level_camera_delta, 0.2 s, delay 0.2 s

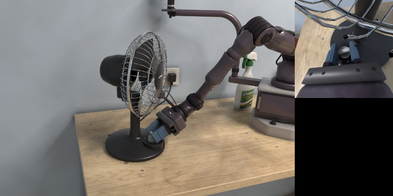R 29 436 800, -78 50 -37, -43 -1 90, 31. Camera 496, 1 36 93, 100 -2 0

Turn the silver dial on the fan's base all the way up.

R500500501499535500469
